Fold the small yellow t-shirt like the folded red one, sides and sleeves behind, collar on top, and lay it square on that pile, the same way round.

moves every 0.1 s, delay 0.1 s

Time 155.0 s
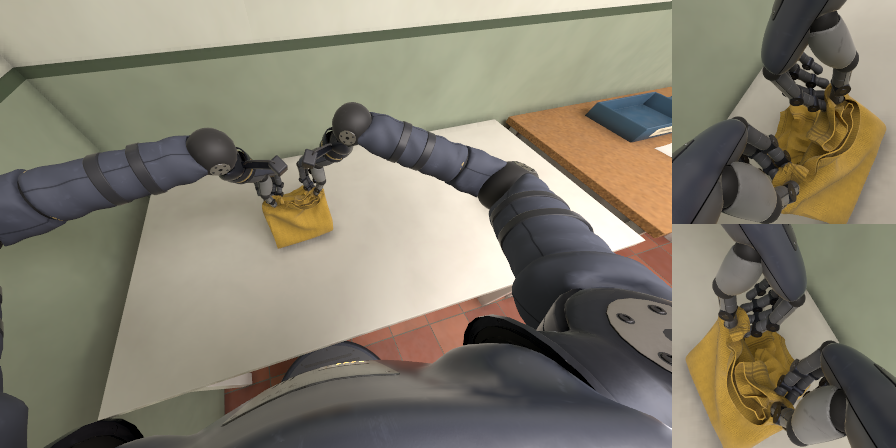C556 R488612353504599487421511560001t516543622i521558625m505559624r487555622l473557609e582579323 L463612344503599487479488403003t516460623i521441625m504443625r487446622l473444610e388557281 E487555

R491506523 L491507523499500500500
R492508523 L491508522
R492511522499500500500e485499504 L491510521499499500500
R493513521e485498504 L492513521
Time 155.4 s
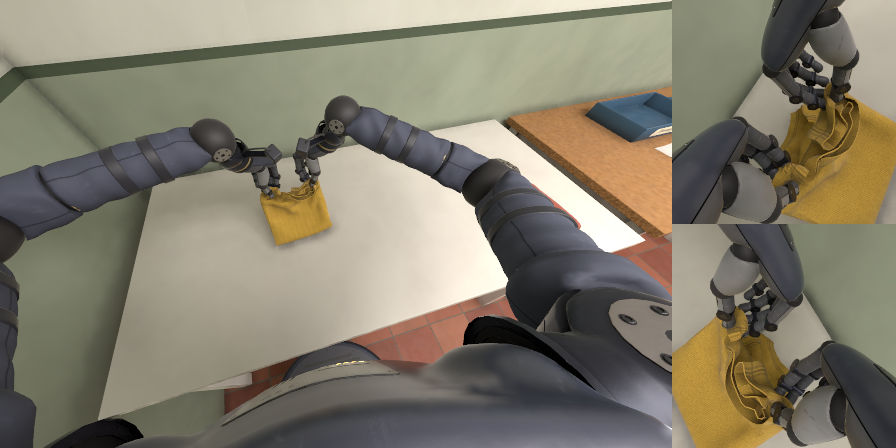C556 R484615363504599485421512560001t516543622i521558625m505559624r487555622l473557609e575579325 L458615354503599485479486403003t516460623i521441625m504443625r487446622l473444610e391558283 E487555

R493514520499501499500 L492515520499499500500
R493516519 L492516519
R493517518 L493517517499500500500
R495519516499500500500 L494519515499500499500
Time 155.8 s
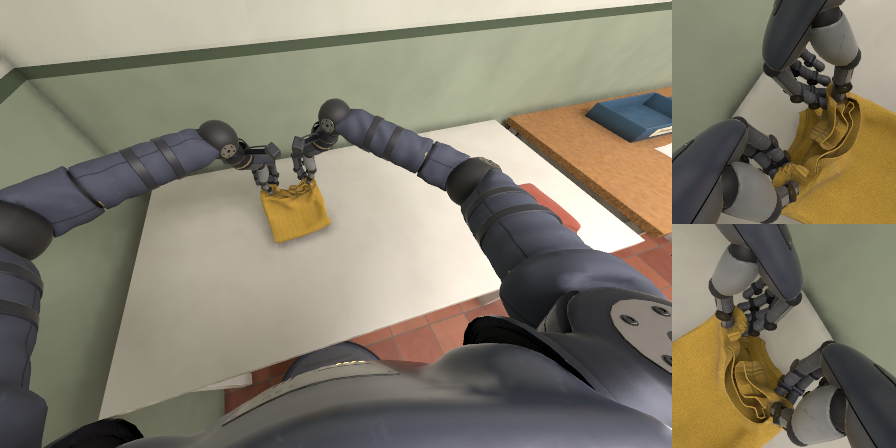C556 R481622371505598483422514561001t516543622i521558625m505559624r487555622l473557609e568579326 L455622362503598483480484403003t516460623i521441625m504443625r487446622l473444610e395562286 E487555

R495521513 L495521513499499499500
R496522511499501500500 L495523511499499500500
R497524509 L497523509499500500500e510508506
R498524507499501500500 L497524506499499500500
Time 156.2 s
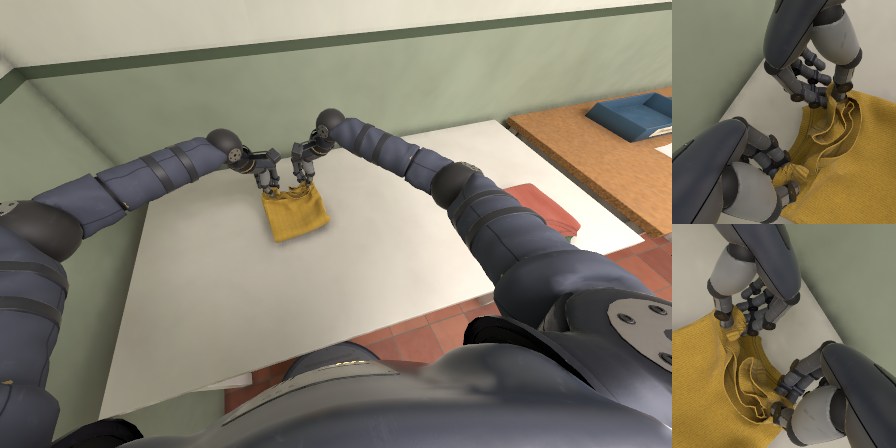C556 R479631377505598481422516561001t516543622i521558625m505559624r487555622l473557609e562582326 L453632368505598481481482404003t516460623i521441625m504443625r487446622l473444610e399567288 E487555

R499521505 L498521505
R499516503499500500500 L499517503499500500500
R499511501 L500511501
R500507500 L500506500
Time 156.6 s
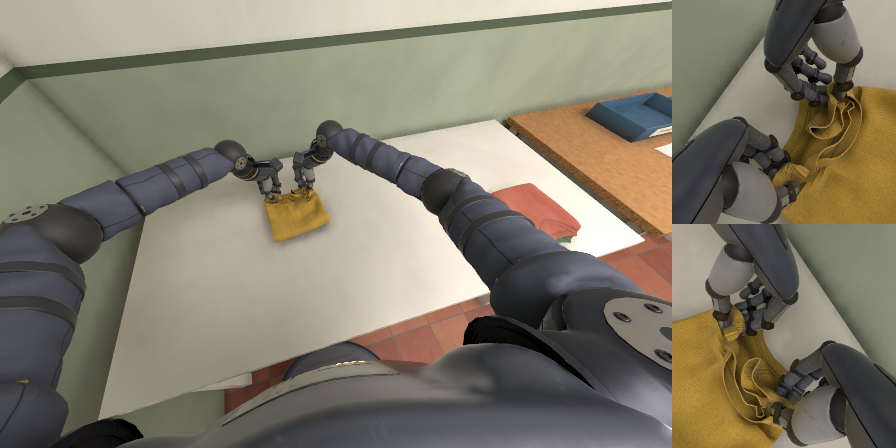C556 R478640379505598479422517561001t516543622i521558625m505559624r487555622l473557609e557585325 L452640370505598479481480404003t516460623i521441625m504443624r487446622l473444610e403571290 E487555

hold
L500501500
R500500500
hold
R500500500500500499500
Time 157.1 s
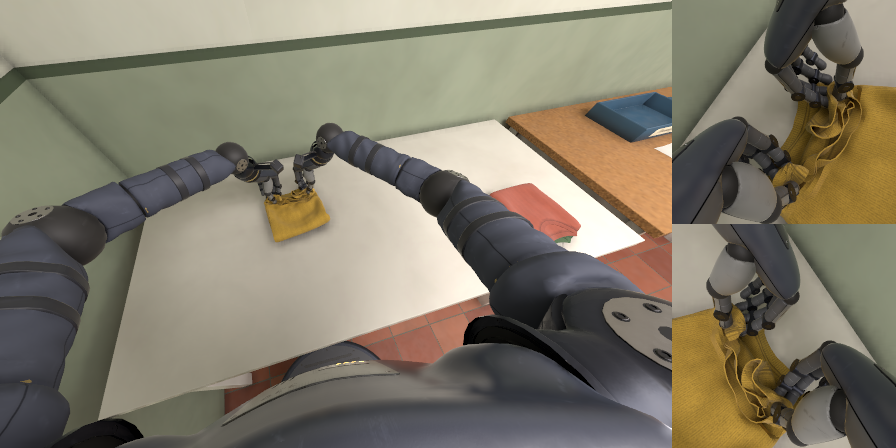C556 R478641379505598479422517561001t516543622i521558625m505559624r487555622l473557609e557586325 L452641370505598479481480404003t516460623i521441625m504443624r487446622l473444610e403572290 E487555

hold
hold
hold
hold
R501500497 L501500497
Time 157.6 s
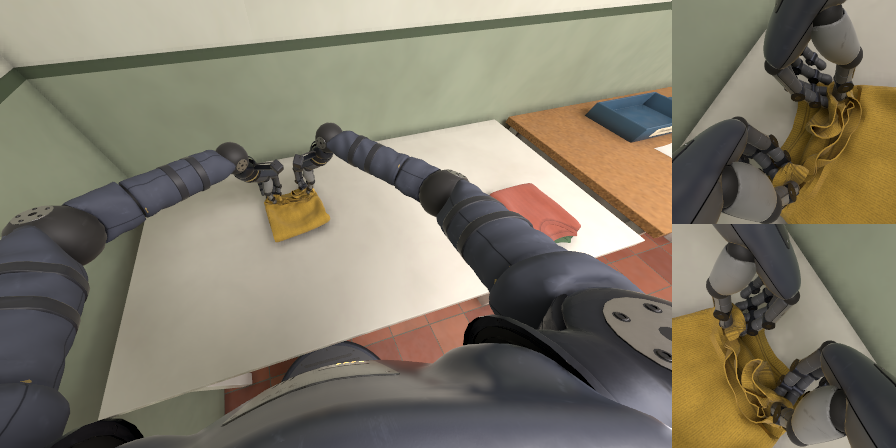C556 R478641379506598479423518561001t516543622i521558625m505559624r487555622l473557609e556586325 L452641370505598479481480404003t516460623i521441625m504443624r487446622l473444610e403572290 E487555

R502500495 L502500494m501504499
R502500495t500503499i500495499m500499500r500502500l500502500 L501500495t500493498i499505499m501501500r500497500l500498500
R501499496t499494501i500501500m499502500r500506500l500506500 L501500497t499502500i499500500m500497500r500493500l500494500
R500497498t499483503i500510501m499509501r500513500l499512500 L501497498t499514501i500491500m500489500r501490500l500486500
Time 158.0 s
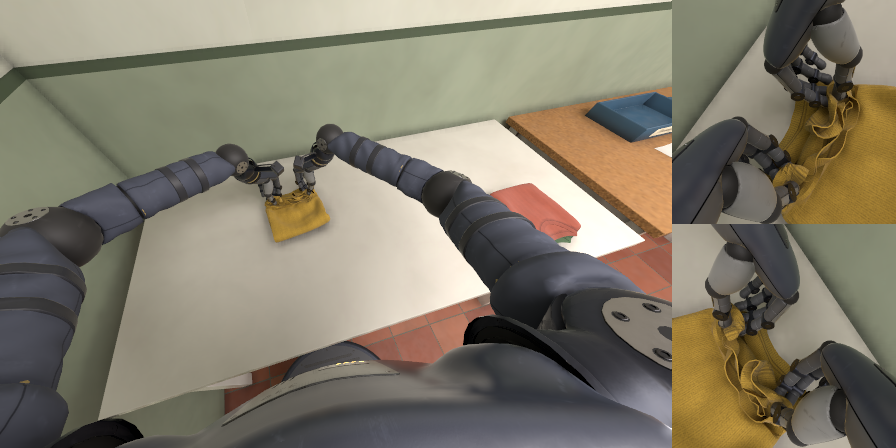C556 R479641378506598479423517561001t516543622i521558625m505559624r487556622l473557609e558586325 L452641368505598479481480404003t516460623i521441625m504443625r487446622l473444610e402572289 E487555

R500495500t499482502i500511500m500510501 L500495499t499515501i500490500m500488500
R500493500i500509500r500508500l500508500 L500493500t499514501i500491500r500491500l500491499
R501492500t500495500m500502500 L500492500t500505500i500497500m500497500
R501487500i500501500 L499486500t500501500l500498500
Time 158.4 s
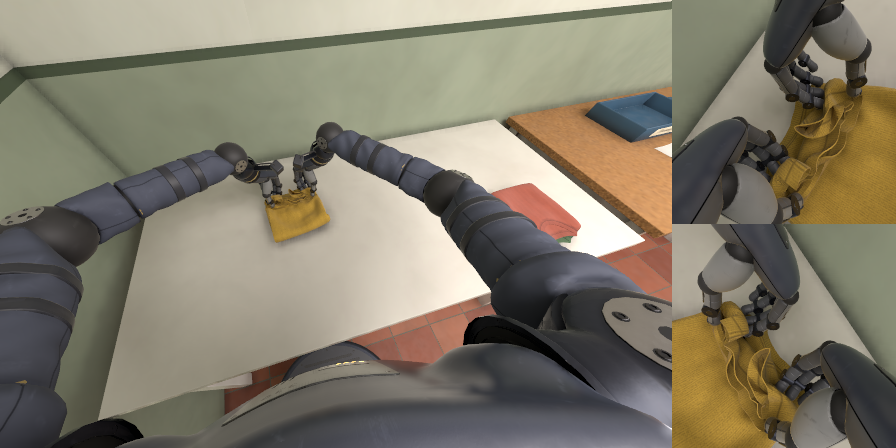C556 R479639377506598479423518561028t515525624i521568625m504569625r487568622l472569609e559586325 L453640368505598479481480404028t515475624i521431625m504431625r488435622l473430609e401571289 E487555

R501481500 L498481500r500498500
R501479500 L498479499
R501481499t500502500i500498500m500498500r500498500l500498500 L500481498t500497500i500502500m500502500r500501500l500502500
R503487493502500501500t500505500i500499500m500499500r500495500l500495500e512494501 L504487493502500500500t500496500i500501500m500501500r500505500l500505500e492490498
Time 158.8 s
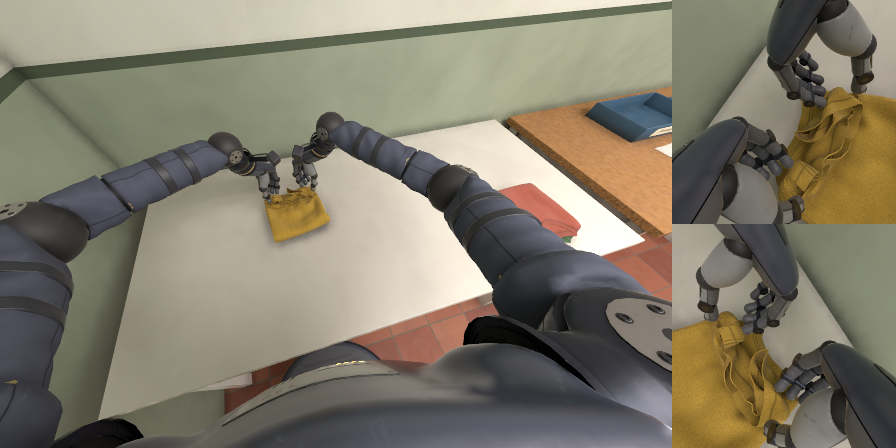C556 R480632377506598479423517561030t515524624i521569625m504569625r487570622l472571609e560583326 L452632368505598479481480404030t515476624i521431625m504431625r488431622l472428609e400568289 E487555

R505494486503500501500t500503500i500498500m500497500r500497500l500498500 L506493486503500501500t500498500i500502500m500502500r500503500l500503500
R507499482503500501500t500503500i500499500m500499500 L508497481503499501500t500498500m500501500r500504500l500504500
R506500481503499501500t501507498i500496499m500497499l501500500 L509499481503499501500t500493498i500504499m500502499r500501500l500501500
R505500481t500501500i500501500m500499500l500499500 L508500481502500501500t499500500i500499500m500499500r499500500
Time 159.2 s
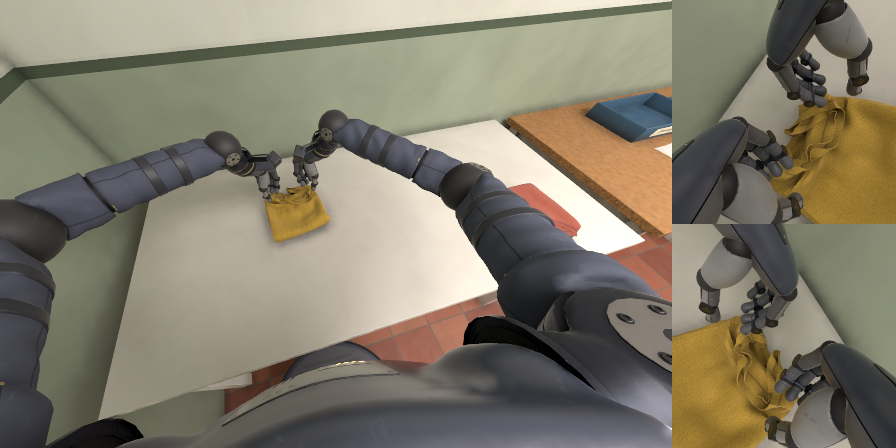C556 R481629372505598483422514561024t515528624i521567625m504566625r487566622l472568609e567582325 L454629363504598483482484403025t515473624i521433625m504433625r488435622l472432609e396565286 E487555

R505500482501500500500t500505499i500498500m500498500r500499500 L509500482502500500500t500495499i500502500m500501500r500499500l500499500
R504500486501500500500t499497501m500500501 L507500487t500502501i500501501m500501501
R502500491t500501500i500499500m500499500 L504500492t501498500i500501500m500501500
R501500496500500500500t500496501i500500501m500501500 L502500496t500503501m500501500
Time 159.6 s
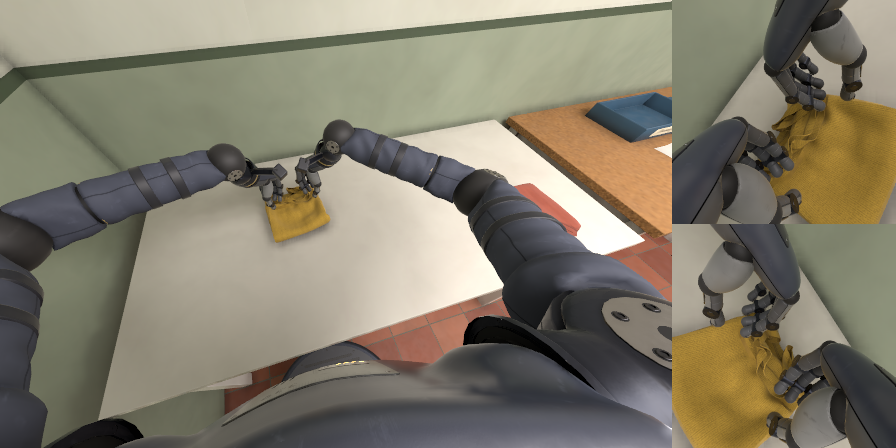C556 R484629365504599486422512561018t515532624i521565625m504565625r487565622l472567609e573584324 L458629356504599486482487402019t515469623i521435625m504434625r487435622l472433609e393565284 E487555

Rm500500499 Lm500501500
Rm500501500
Rt500499500i500499500
R500500500t500503500i500496500m500497501r500498500l500497500 L500500500t500497500i500503500m500503500r500503500l500503500
R500502500501500500500t500505499i500496499m500499500 L501502500501501501500i500500501m500501500
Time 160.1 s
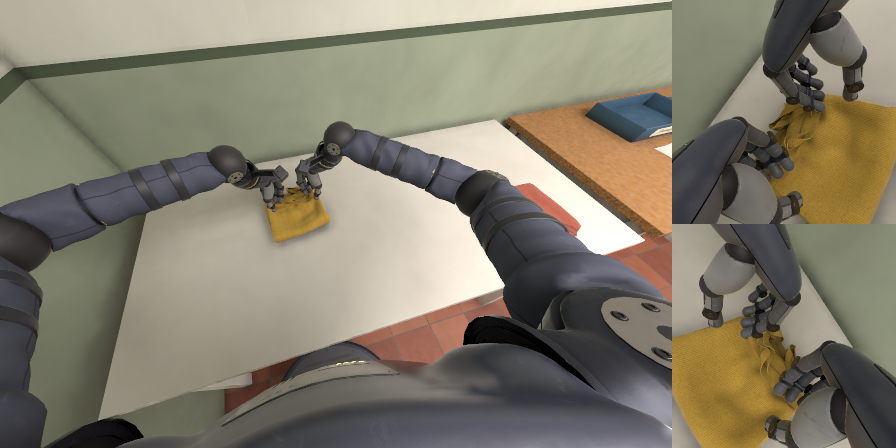C556 R484629364504599486422512561022t515529624i521565626m504565625r487565622l472567609e574584323 L458629355504599486482487403021t515471624i521435625m504435625r488435622l472432609e393565284 E487555

R500505500502499501500t500502500i500498500m500497500 L501505500502501501500t501491498i500503499m500502499
R500509500503498501500r500499500 L502509500503501500500t500499500i500501500m499500500
R499513500504498501500 L503513501505501501500t500495499i500504499m500502500
R498515500505498502500 L503515501506501501500t499503501i500501501m500501501
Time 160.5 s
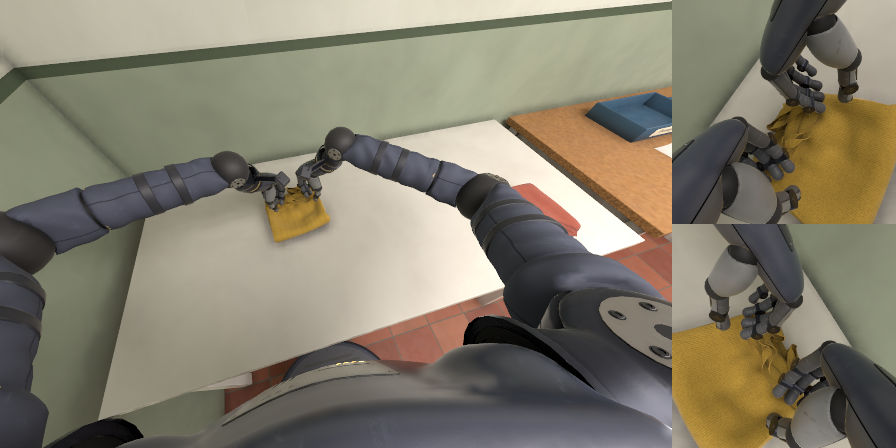C556 R484632364503599490421509560016t515531624i521562626m504562625r487563622l472564609e575586323 L459632355502599489481490402014t516466624i521437625m504437625r488437622l472435609e393567283 E487555

R498515501506497502500 L503514502506502501500t500498500i500501500m500501500
R498513504506497502500 L501514503506502502500t500504501i500499501
R496511507505497502500 L499512506506501501500e502506500
R495508510503498501500 L496509509503501501500
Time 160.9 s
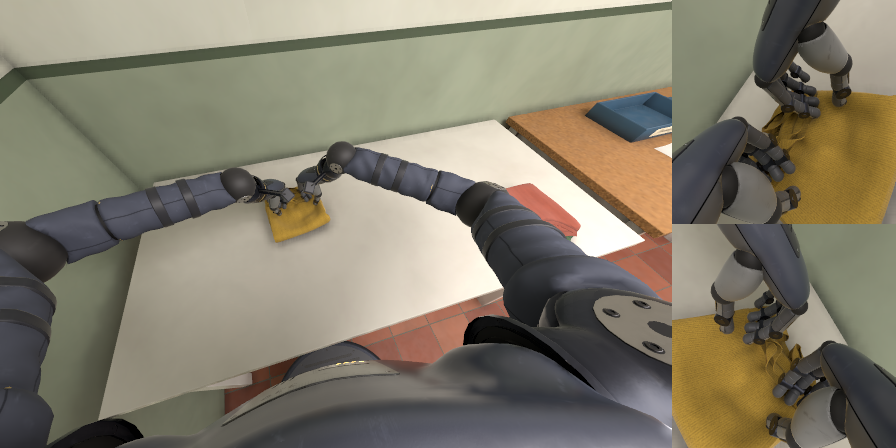C556 R483638366501600498418502557016t515531624i521562626m504562625r487563622l472564609e575589321 L460638356500600498479498402013t515467624i521438625m504438625r488437622l472435609e393571283 E487555

R495504512 L495504513t500501500
R495503514 L495502514
R494502514 L494502514
R494502514 L494502514
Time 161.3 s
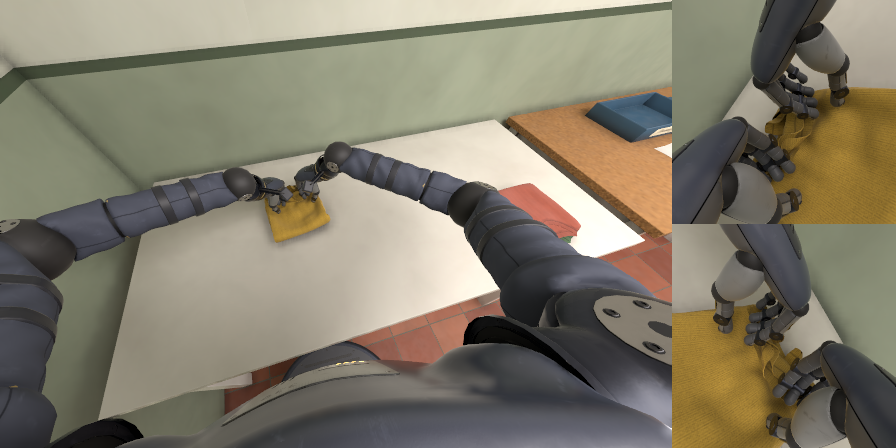C556 R480640371500600500417500556016t515531624i521562626m504562625r487563622l472564609e572590321 L457640362499600500478500403015t515468624i521438626m504438625r488438622l472435609e395572284 E487555

R494501514 L495501514
R495501514 L494501514
R494501514 L494501514
R494501514 L495501514
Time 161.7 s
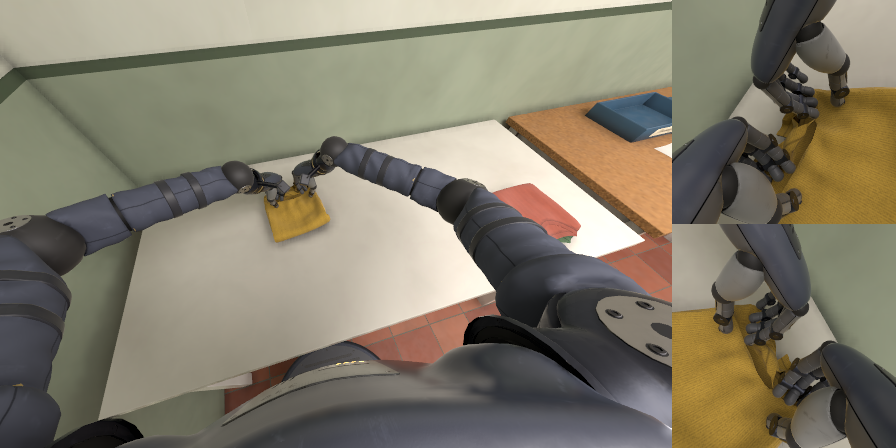C556 R478641378500600500417501556016t515531624i521562626m504562625r487563622l472564609e566589322 L455641368499600500478500402015t515468624i521438626m504438625r488437622l472435609e397572286 E487555

R494502513 L495503513
R496507510 L495507510
R497511506 L497511506
R499510503 L499510503
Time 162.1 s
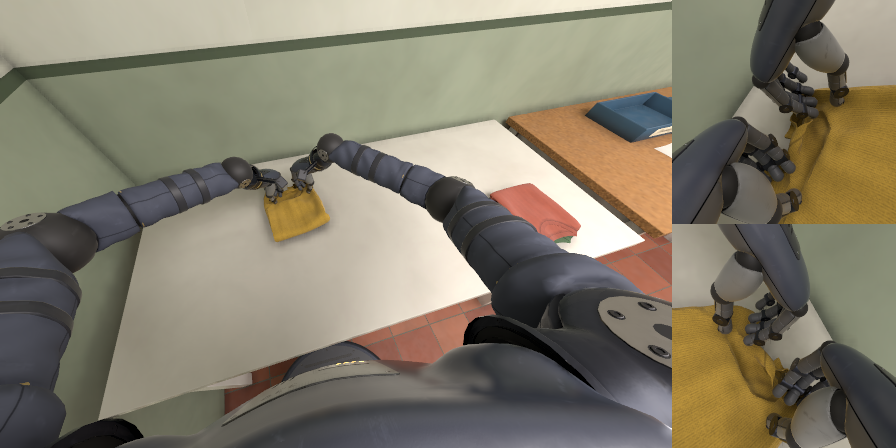C556 R475643383500600500417500556016t515531624i521562626m504562625r487563622l472564609e560589323 L453643373499600500478500402015t515468624i521438626m504438625r488437622l472435609e400573288 E487555

R500507502 L499507502e502501501
Re501499501 Le502499500
L500501500
R500500500t500501500
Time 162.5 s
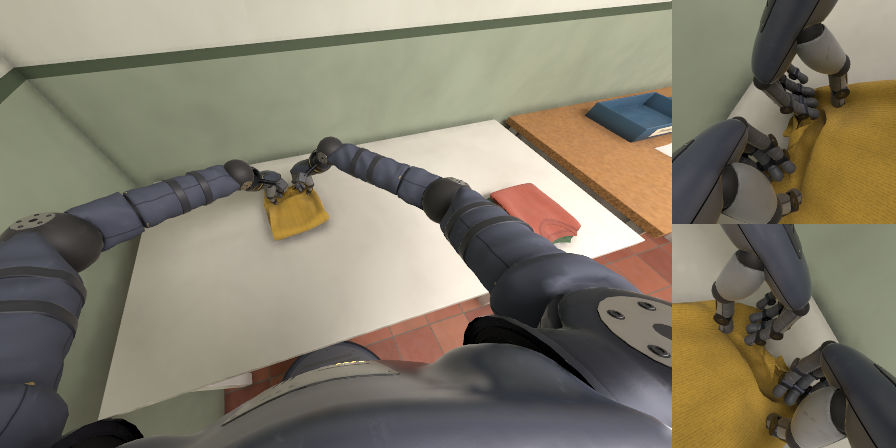C556 R475645383500600500417500556016t515531624i521562626m504562625r487563622l472564609e559589323 L452645374499600500478500403015t515468624i521438626m504438625r488438622l472435609e401574288 E487555

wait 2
Rt499500500
Rt499499500i500501500m500501500r500501500l500501500 L500500500t500502500i500499499m500498500r500499500l500499500
R500496500t499498500 L500496500500499499500
R501490500500500501500t500495500i500503500m500504500r500504500l500504500 L500491500t500505501i500496500m500496501r500496500l500496500
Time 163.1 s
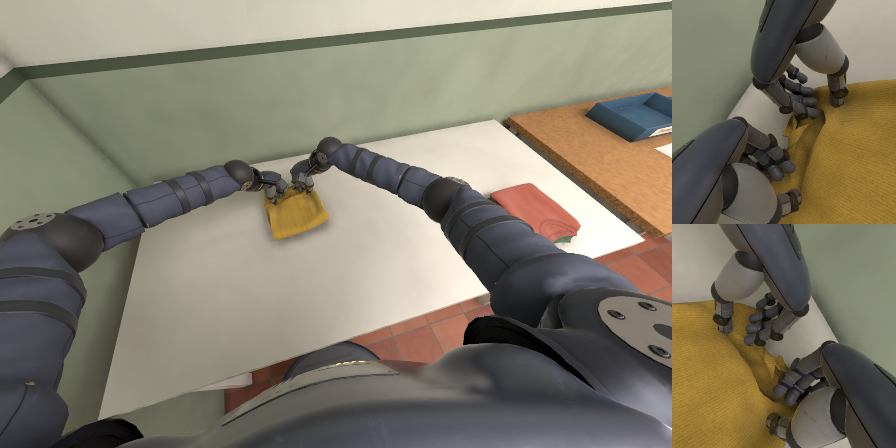C556 R475645383500600500417500556016t515532624i521563626m504562625r487563622l472565609e559589323 L453645374499600500478500402016t515469624i521438625m504437625r488437622l472435609e401574288 E487555

R501480500t500494500i500504500m500505500r500504500l500505500 L500480499t500506500i500495500m500496500r500495500l500496500
R501472498501500500500t500496500m500503500l500503500 L500471497t500506500i500495500m500496500r500495500l500495500
R504471491502501500500t500493500i500508500m500508500r500508500l500508500 L502471491502498500500t500507500i500492500m500492500r500492500l500492500e488485495
R510478483503502501500t500497500i500503500m500503500r500503500l500503500 L504479482503496500500t500503500i500497500m500496500r500497500l500496500e486489492
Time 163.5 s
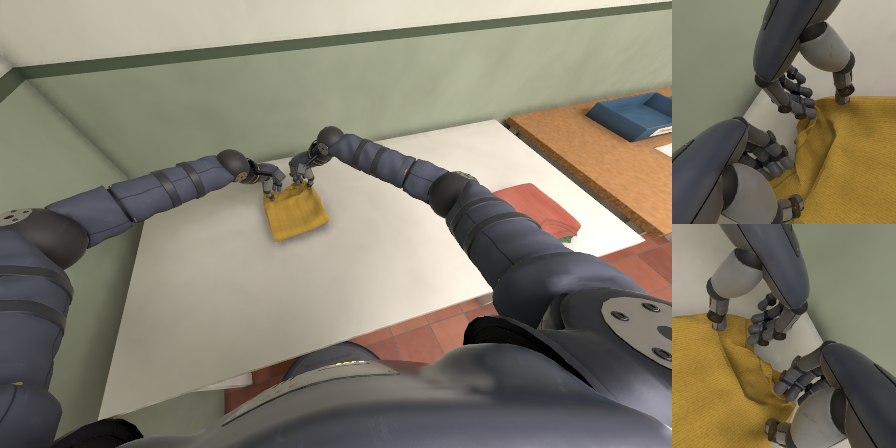C556 R476636382499600501418499557026t515526624i521567626m504567625r487567622l472569609e561586324 L453636373500600501479501402028t515475624i521432625m504433625r488432622l472430609e399570287 E487555

R514487477503501501500t500492500i500508500m500508500r500508500l501508500 L505487474503496500500t500506500i500493500m500493500r500493500l500493500e485495489
R517493474502501501500t500497500i500502500m500502500r500502500l501502500 L506492469503496501500t500503500i500497500m500497500r500497500l500497500
R517497472502501501500t500493500i500507500m500507500r500507500l500507500 L507496467503496501500t500507500i500493500m500493500r500493500l500493500
R516498471503501500500t500498500i500502500m500502500r500502500l500502500 L508498467503497500500t500503500i500497500m500497500r500497500l500497500
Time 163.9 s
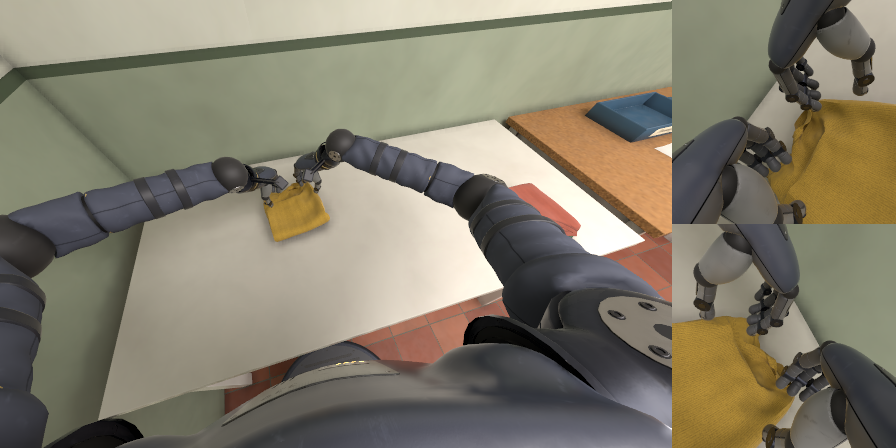C556 R482630373498600506419495559039t514520624i521574626m504574625r487574622l473576610e574586323 L455630361499600506485506401040t515481624i521425625m504425625r488425622l472423610e392568283 E487555

R514500469503501500500t501494500i500506500m500506500r500506500l500506500 L508500467503497500500t500505500i500495500m500495500r500495500l501495500
R511501468504501501500e523504489 L508502468504497501500e493506491
R510504469505500501500 L510506469505497501500
R509506471505500501500 L512509471505498501500
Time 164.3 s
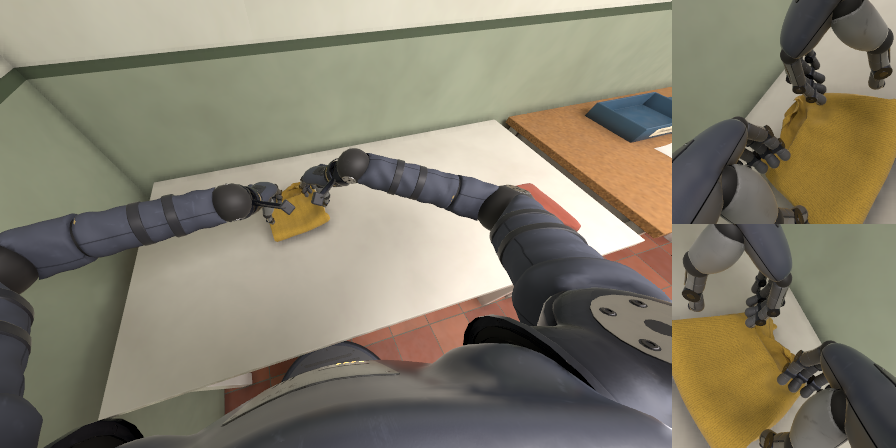C556 R488630359497599512420490559051t515514624i521580626m504580625r487580622l473582610e585589318 L459631348498599512490512401050t515486625i521420625m504420625r488420622l473417610e388571277 E487555

R506506478503500501500 L509508478503498501500
R503504486502500501500 L505505487502499501500
L503503495
R500501499 L501502499500500500500
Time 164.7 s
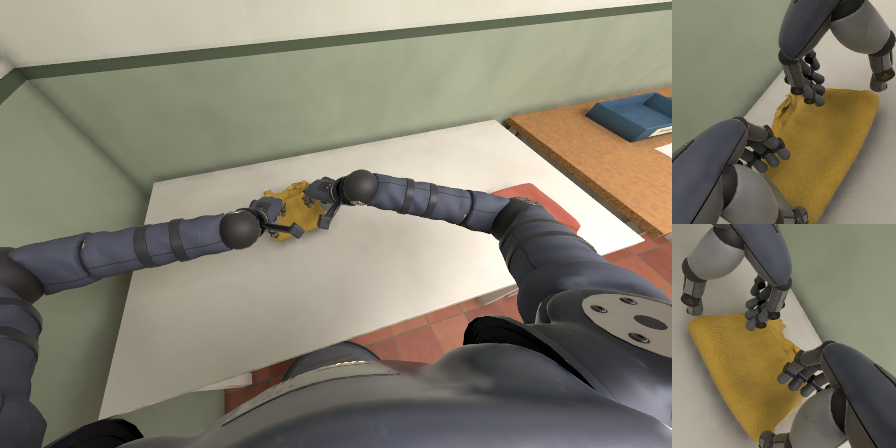C556 R490633351495598517420486559052t515513624i521580626m504580625r487581622l473583610e591592313 L462634340496598517492517402051t515486624i521420625m504420625r488419622l473417610e388576275 E487555

hold
hold
R501502500t500502500i500499500r500498500l500498499 L500502499t500498500r500502500l500502500
R502506500t500506500i500497500m500498500 L499504498500499501500t501493499i500502500m500501500l500503500
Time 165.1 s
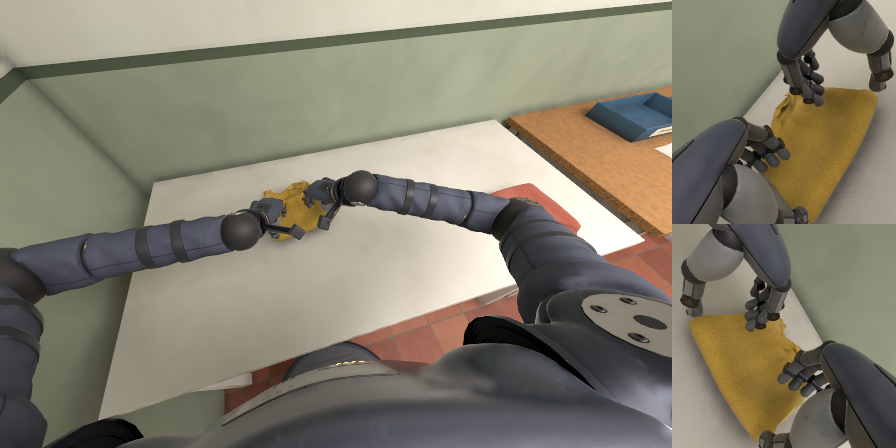C556 R490633351495598517420486559052t515513624i521580626m504580625r487581622l473583610e591592313 L462634339496598517492517402051t515486624i521420625m504420625r488419622l473417610e388576275 E487555

R503512501501500502500t500502500m500497500l500499500 L498509496501498502500t500498500m500502500r500502500l500501500
R504516502501500503500t500505499i500497499l500499500 L498512495501497503500t500496500i500502500m500501500l500501500
R504517501501500502500t500499500i500500499 L499515496501497503500t500502500m500502500e505507502
R502517502501500502500i500501500 L500516498501498502500t500502500
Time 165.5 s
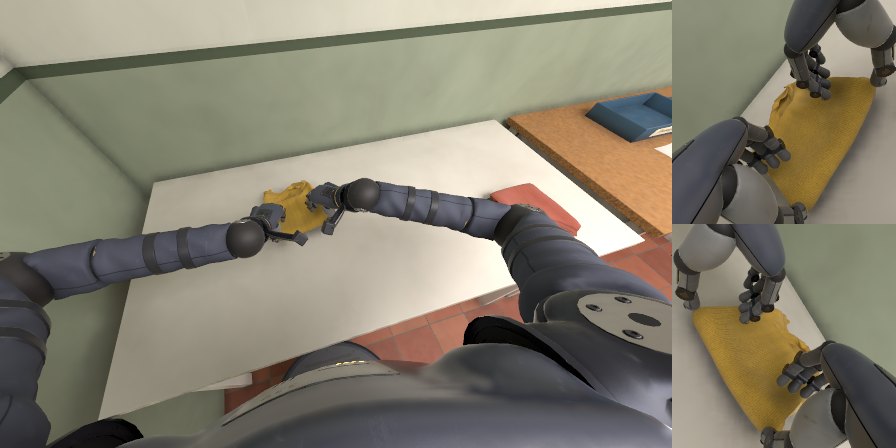C556 R491638352493598518421483559044t516518624i521576625m504578625r487579622l473580609e593594311 L461638338493598518495518402045t515482624i521422625m504421625r488421622l473419610e389579275 E487555

R501518501 L499517500
R500517501 L498517500
R499513501 L499512500
R499507501 L500507501
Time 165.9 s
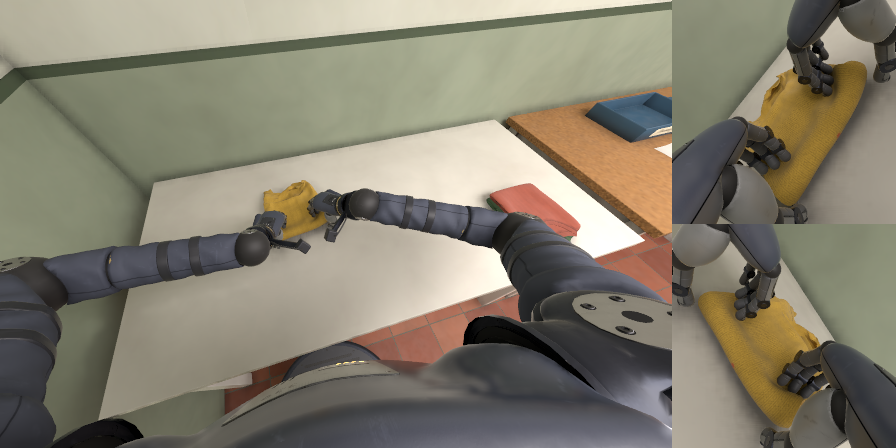C556 R492646352491598519421482558046t515516624i521578626m504578625r487579622l473580609e593597308 L461646338491598518496518402047t515484624i521422625m504422625r488421622l473420610e390583275 E487555

R500503500
R500501499i500499500r500496500l500497500 Lt500498500i500503500m500502500r500503500l500502500
R500501499t500505500i500497500m500498500r500493500l500494500 L500501500t501495500i500502500m500501500r500506500l500506500
R500501499t500510499i500494499m500497499 L500501499t501490499i500505500m500502500
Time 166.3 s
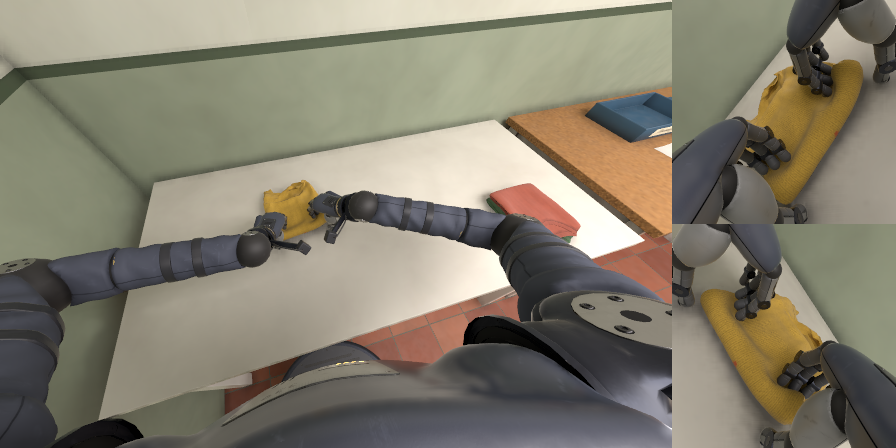C556 R492647353491598519421482558046t515516624i521578626m504577625r487577622l473578609e593598308 L461647338491598519496518402045t515483624i521423625m504423625r488423622l473421610e391584275 E487555

R501501499t501516498i500492499m500495499 L501501498t501485497i500507499m500504499r500505500l500505500
R501501498i500492499m500495499r500496500l500497500 Lt501488498i500507499m500505499r500504500l500503500
Rt501511498i500492499m500495500r500496500l500496500 L501501499t500489498i500508499m500506499r500504500l500504500
R501501499t499495502i500497501m500496501l500497500 L501501498t499505502i500502501m500504501
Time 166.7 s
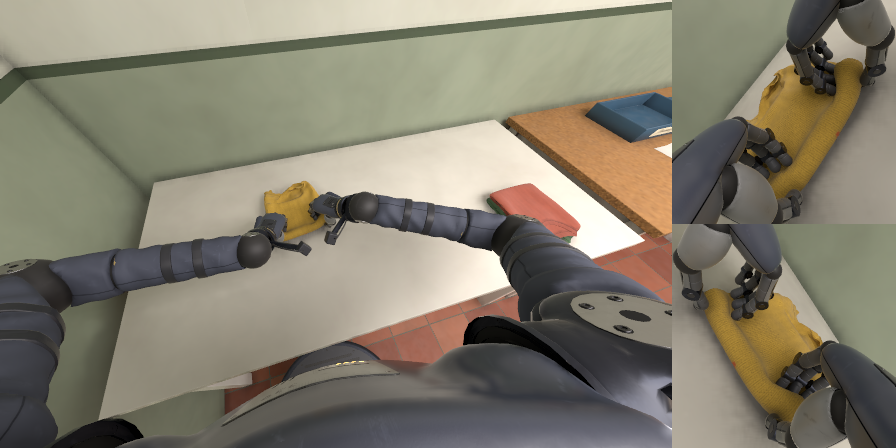C556 R492647352491598519421482558025t516531623i521571625m504572624r487571622l473573609e593599307 L461647337491598519496518402026t516469622i521429624m504428624r488429622l473427610e391584274 E487555

R501501499t499494502i500501501m500501501r500497500l500497500 Li500501501m500503501
R501501499t499502500i500497500m500499500r500497500l500497500 L500501498t500501501i500501500m500500501r500503500l500503500
R501501499t501514497i500492498m500496499r500496500l500496500 Lt501489498i500506499m500502499r500504500l500503500
R501502498t501517495i500490497m500494498 L501501499t501488497m500502499l500503500
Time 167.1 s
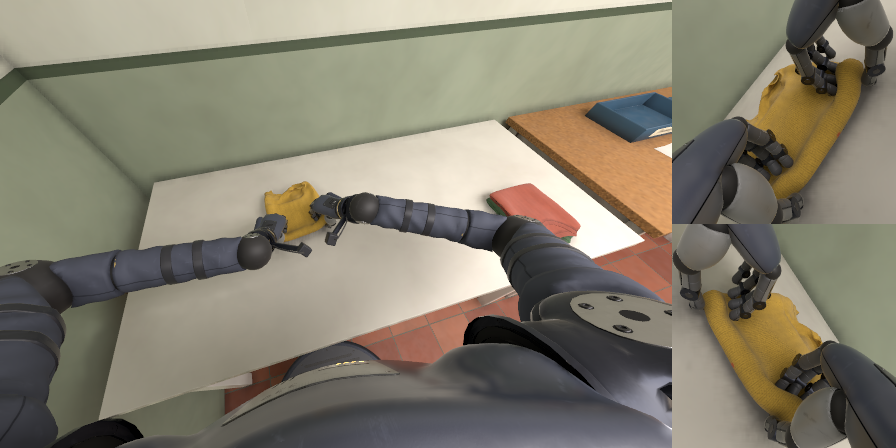C556 R492647352491598519421482558024t515530624i521569626m504571625r487567622l472569609e593599307 L461647337491598519496519402026t515472624i521430625m504430625r488433622l473431610e391584274 E487555

Ri499491498r500497499l500498500 L501501498t501486496i499509498m500504499l500503500
R502502499i499492498m500496499r500497499l500498500 L501501498i499508498m500504499r500502500
R502502499r500498500
R502502499 L500502498t500495499i500507499m500503500r500502500l500502500
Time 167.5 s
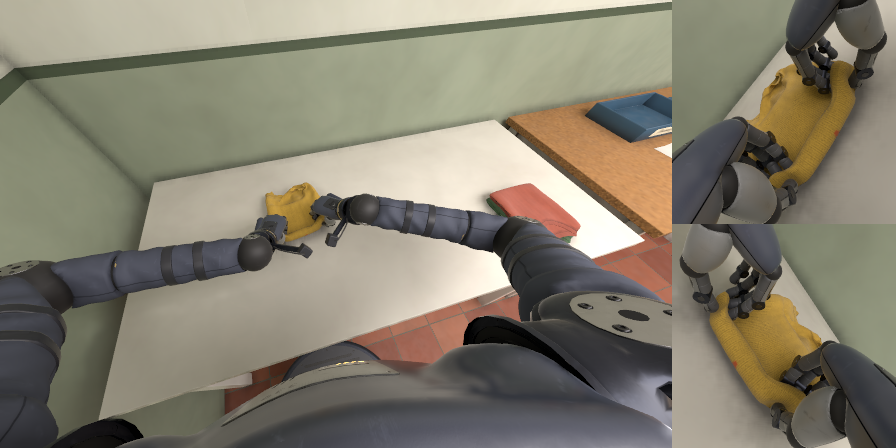C556 R492647351491598519421481558008t516542621i521565624m504566624r487563621l472566609e594599307 L462647336491598519496519402009t516459621i521435625m504434624r488436622l473434610e391585274 E487555

R502502499t500505499r500499500l500499500 Lr500502500
R502502498 L500502498m500503500r500502500l500502500
Rl500499500 Lt500494498i500509498m500504499r500503500l500503500
R502503499t501506498i500492499m500497500r500498500l500499500 L500502498
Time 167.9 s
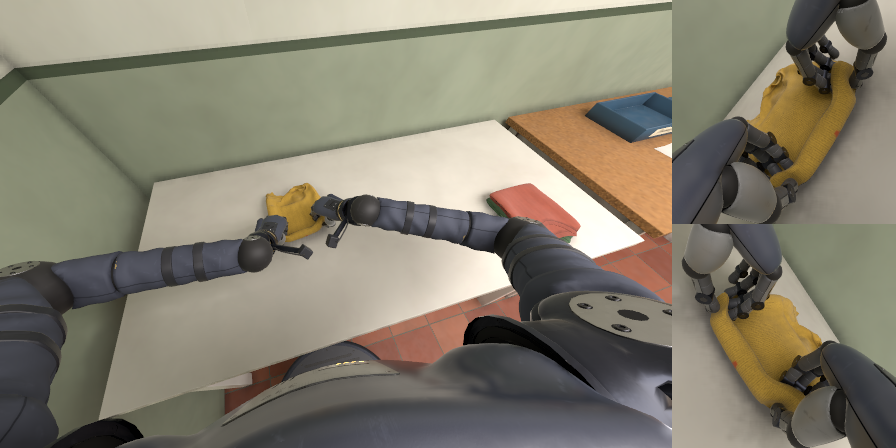C556 R492647350491598519421481558008t516542621i521564624m504565624r487563622l472564609e594599306 L462647336492598519496519402008t516458621i521435625m504436625r488438622l472436610e391585274 E487555

Rl500499500
R501502500i500492498l500499500 Lt500493498i499509498r500501500
Rt500507498i500491498m501496499r500498500l500498500 L499502500
Lm501503499r500501500l500501500
Rr500498500 Lt500493497i500510497m501504499r500502500
Rt500508497i499491497m500496499r500498500l500499500 Lt500492497l500502500
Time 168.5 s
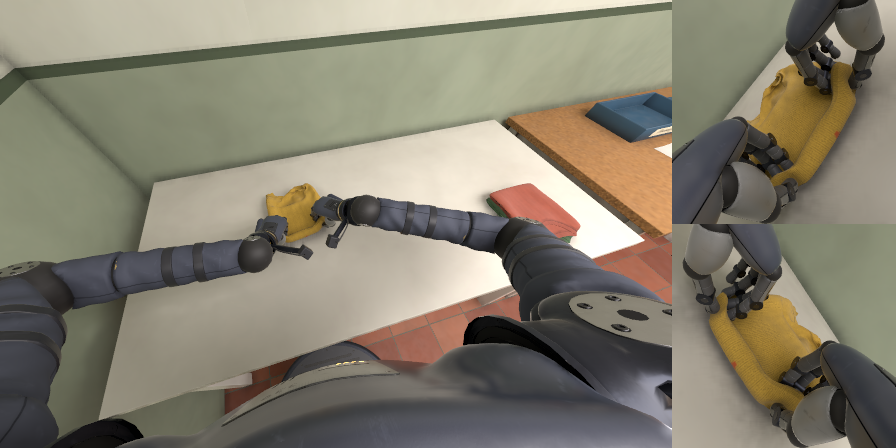C556 R492647350491598519421481558007t516542622i521563625m504564625r487561622l472562609e594599306 L462647336492598519496519402006t516458622i521437625m504437624r488441622l472439610e391585274 E487555

Rl500499500
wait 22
R501501501 L499501500
R501498501 L499498500
R501494501499501499500 L500493500e500493504
R501488501499501499500 L500488501499499500500
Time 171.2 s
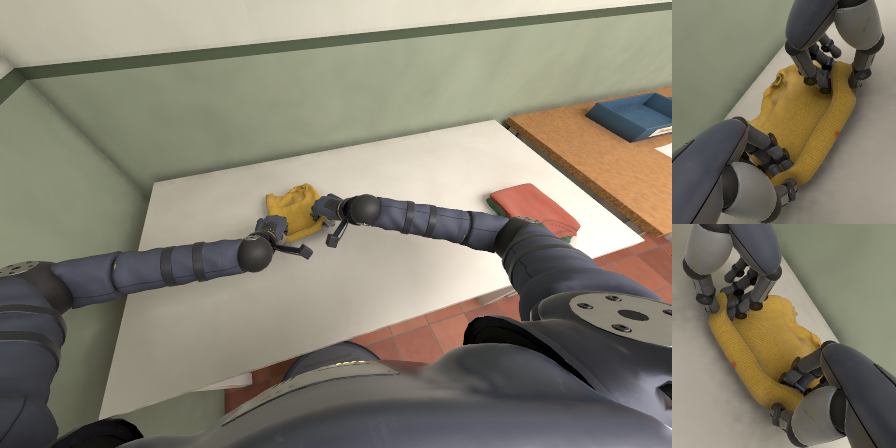C556 R492647350491598519421481558006t516542622i521563625m504563625r487560622l472561609e594599306 L462647336492598519496519402005t516458622i521437625m505438624r488442622l472440610e391585274 E487555

R500482502499501499500 L500482503498499500500
R499478503498501499500e499487511 L499478503498500500500
R497476504 L498476505498501500500
R497477505498500499500 L498477506498501499500
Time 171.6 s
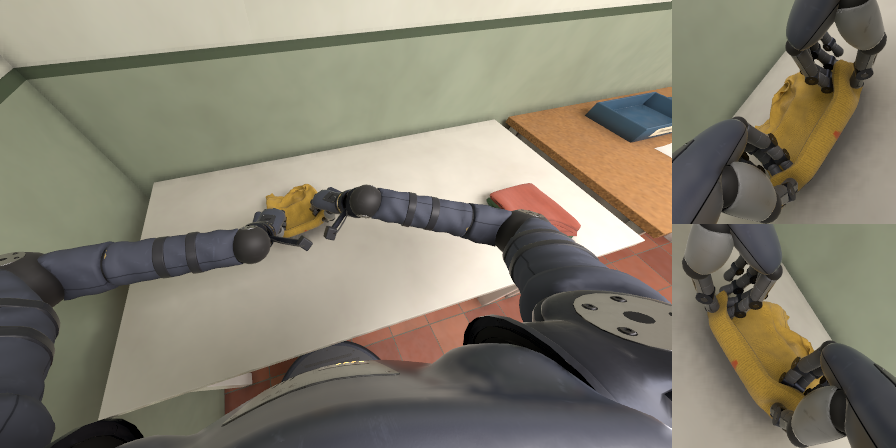C556 R492640351492598517422484560005t516542622i521562625m504563625r487560622l472561609e594595309 L462639336491598517497516401005t516458622i521438625m505438624r488442622l472440610e390580276 E487555

R497477506497501499500 L497477508498500499500m500504499
R496478507498501499500r500499499 L496478508497501499500e497483503
R496478508498501499500 L496478509e496481503
R496478508498501499500 L496479509498501499500r500501500
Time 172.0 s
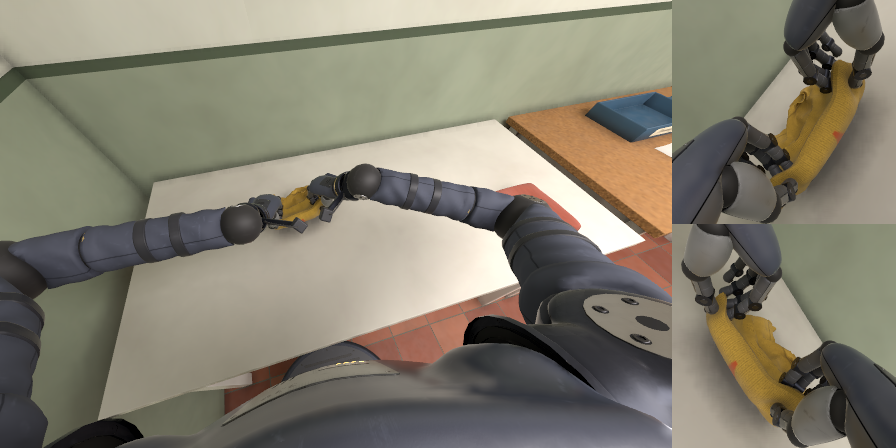C556 R491630353494599514422487561005t516542622i520562625m504563625r487560622l472561609e592590314 L461629339493599513496513401004t516458622i521439625m504438625r488442622l472440610e388573277 E487555

R496479507498501499500 L496479508498501499500
R497479507498500499500 L496478508498500499500
R497477506498500499500i500492498 L496478507498500499500
R497477505497501499500 L497477506497501499500
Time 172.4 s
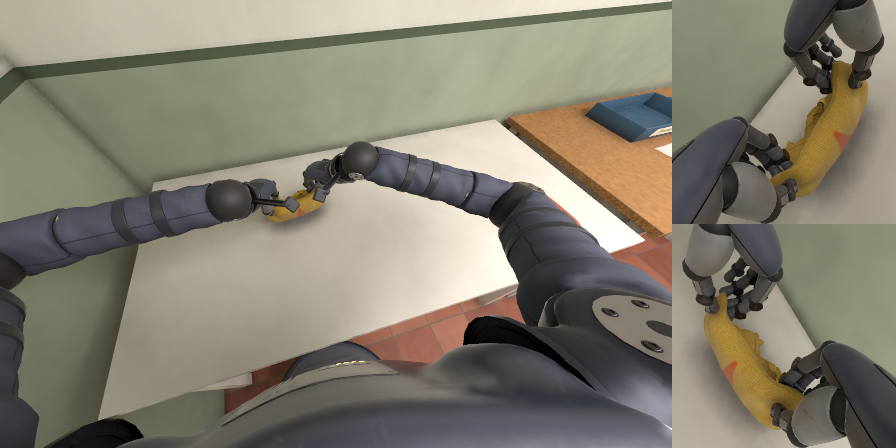C556 R490620357496599511422490562005t516542622i520562625m504563625r487559622l472561609e589586318 L459620343494599510495510401004t516458622i521439625m504438625r488443622l472440610e387567278 E487555

R498477503497502499500 L498476504497502499500
R500476501498502499500t501509497r501499500l500499500 L499476502498502499500t501491497
R500476500498502499500 L499477501498502499500
R500477499497503498500i500492498r500498500 L499477500497502499500i499508498e498484500
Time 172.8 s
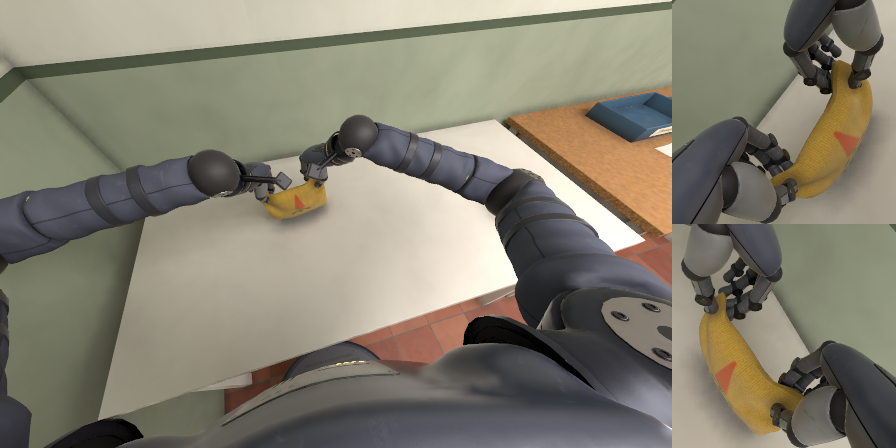C556 R489610358497600507424493564005t516541622i521562625m504563625r487559622l472561609e586581321 L458610345496600507493506400004t516458622i521439625m504438625r488443622l472440610e386562278 E487555

R500477498497503498500m500496499 L499477500497503499500l500501500e497483499
R501476497498503499500t501510496 L500476501497503499500i500509497m500504499
R501476496498503499500i499491497l500499500e497486505 L500476501497503499500t500490496i500509497r500501500
R501477496497503499500e497485505 L500477501497503499500
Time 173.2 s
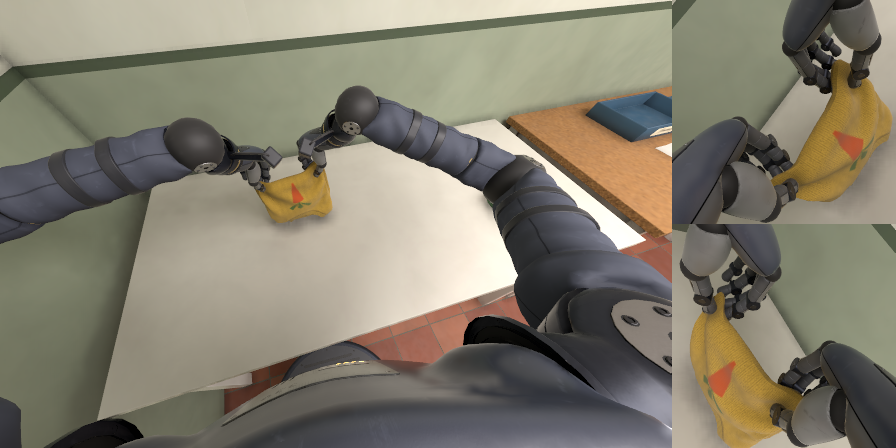C556 R489599357499600503427498568005t516541622i521561625m504562625r487558622l472560609e583575324 L458599345498600502489502401004t516458622i521439625m504439625r488443622l472441610e386555278 E487555

R502477496498503499500e496486505 L500478500498503499500
R502478494499503499500e497488504 L501478499499503499500l500501500
R502478492499503500500 L501478496500503500500
R503479490499503500500 L502478494500504500500
